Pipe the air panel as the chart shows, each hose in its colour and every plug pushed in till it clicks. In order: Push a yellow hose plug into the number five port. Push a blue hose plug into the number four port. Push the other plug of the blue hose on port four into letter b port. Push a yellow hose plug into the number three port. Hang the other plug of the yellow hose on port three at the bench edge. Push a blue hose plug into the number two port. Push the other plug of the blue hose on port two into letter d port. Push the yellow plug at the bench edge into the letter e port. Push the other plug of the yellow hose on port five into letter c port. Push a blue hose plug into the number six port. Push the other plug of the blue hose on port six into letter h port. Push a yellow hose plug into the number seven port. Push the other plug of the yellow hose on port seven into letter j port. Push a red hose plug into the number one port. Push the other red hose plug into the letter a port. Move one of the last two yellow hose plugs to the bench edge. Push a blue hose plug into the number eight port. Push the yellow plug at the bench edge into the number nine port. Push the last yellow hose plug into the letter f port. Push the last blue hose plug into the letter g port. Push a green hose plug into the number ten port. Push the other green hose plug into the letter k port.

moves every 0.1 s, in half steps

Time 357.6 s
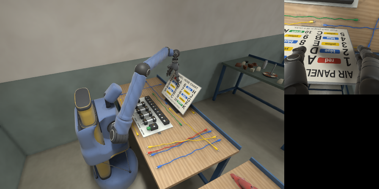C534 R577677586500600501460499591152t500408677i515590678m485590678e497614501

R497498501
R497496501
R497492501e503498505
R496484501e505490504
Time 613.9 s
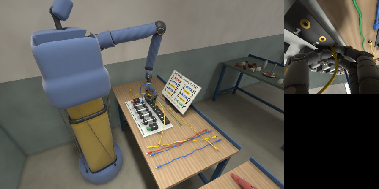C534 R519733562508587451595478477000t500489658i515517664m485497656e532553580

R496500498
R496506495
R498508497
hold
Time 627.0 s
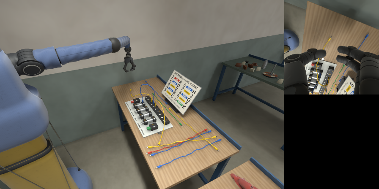C534 R457681643500600499578501562029t500473659i515525660m485525660e438575538

hold
hold
hold
hold
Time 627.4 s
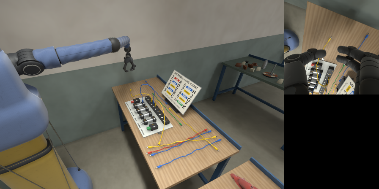C534 R457681644500600499578500562029t500473659i515525660m485525660e438574538

hold
hold
hold
R497496492 B503500495
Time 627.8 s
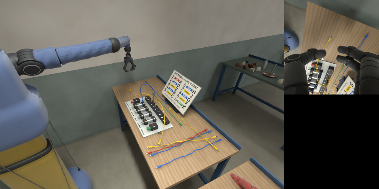C534 R457681644500600499578500562029t500473659i515525660m485525660e438574538

B512499482
R501496494 B524498464
B535497449
B540496441
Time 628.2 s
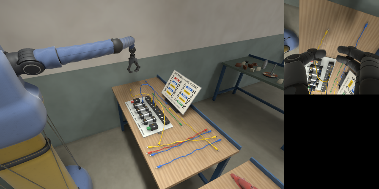C534 R474681634500600499584500555029t500473659i515525660m485525660e445575531

B540496441
B534497449
B524499464
B512499483
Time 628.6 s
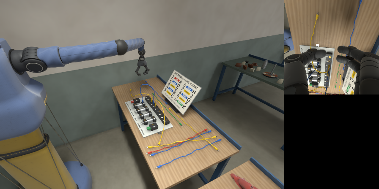C534 R497682618500600499591501542029t500473659i515525660m485525660e454574519

hold
hold
R497496495
hold
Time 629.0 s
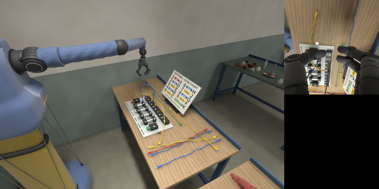C534 R499681616500600499591500542029t500473659i515525660m485525660e455573518

hold
hold
hold
R498494493
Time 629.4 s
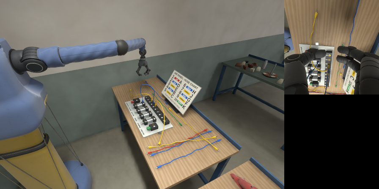C534 R499682617500600499591500542029t500473659i515525660m485525660e455574518

hold
hold
R481512498500502500500
R463530504500504500500
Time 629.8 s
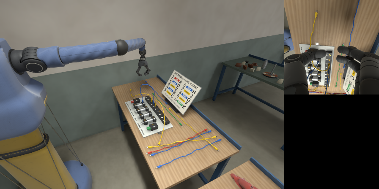C534 R498682617500600499591501541029t500473659i515525660m485525660e455574518

R446550511500508500500
R434564517501514498500
R417582521503524500500
R405594524503530500500
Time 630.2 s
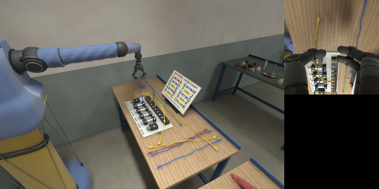C534 R484696621500600499595500532029t500473659i515525660m485525660e454579520

R401600526503532500500
R403598526503530500500
R431568517502522501500
R461536508e487554513
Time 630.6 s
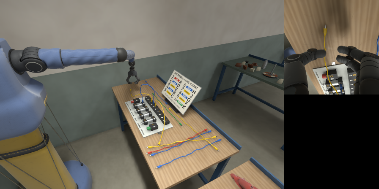C534 R466716626500600499599500511029t500473659i515525660m485525660e452591525

R480516502501504498500e490552503
R480518500501504498500e489562504
R480518502500504500500e485568506
R482516501500504500500e485570506
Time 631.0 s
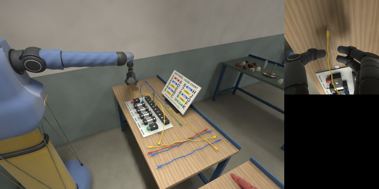C534 R463720628500600500600500508029t500473659i515525660m485525660e451599525

R480520502500504500500e483568505
R478526503500504500500e482562506
R479526504e481552511
R486516499e485538509
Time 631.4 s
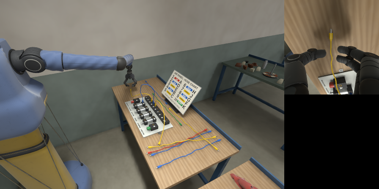C534 R458726629500600500600500506029t500473659i515525660m485525660e449609525

R494500498
hold
hold
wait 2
R499496494
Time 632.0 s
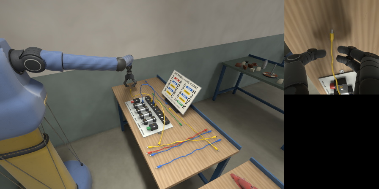C534 R458727629500600500600500506029t500473659i515525660m485525660e448610525

R501494493
hold
hold
hold
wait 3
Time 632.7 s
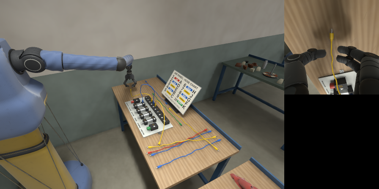C534 R458727629500600500600500506029t500473659i515525660m485525660e448610525

R498508506
R496524518
R495542526503498500500
R496552528501496498500
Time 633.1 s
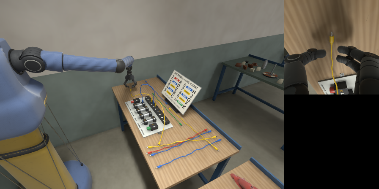C534 R458732632499600500600501506029t500473659i515525660m485525660e445616528

R497558520501494498500
R496558512501494498500
R498546503
R498530499
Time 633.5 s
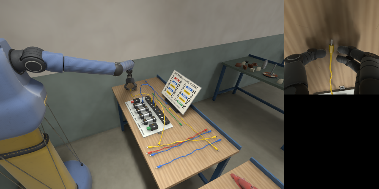C534 R457744636499600500600501510029t500473659i515525660m485525660e439625533

R500516497
R498508496
hold
hold
